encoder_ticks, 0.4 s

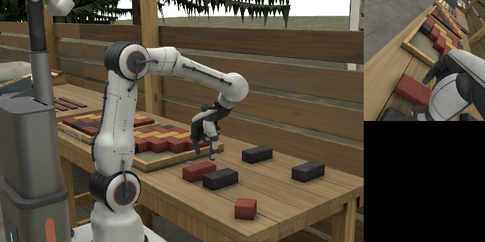R joints -1 4 109 16 84 -128, 500 144 108, 0 2 -100, 1 100 2, 39, tips 22 25 177, 22 108 178, 9 62 105, -14 57 94, -31 55 85. Torso joints 352. Base. Camera -478 -1096 630, 56 79 -25, 81 -59 -3
2040,2096,3286,2232,3007,591,39,22,25,177,22,108,178,9,62,105,-14,57,94,-31,55,85,352,0,0,2048

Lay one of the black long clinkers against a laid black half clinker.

2127,2136,3263,2192,3056,500,39,22,25,177,22,108,178,9,62,105,-14,57,94,-30,55,85,352,0,0,2048
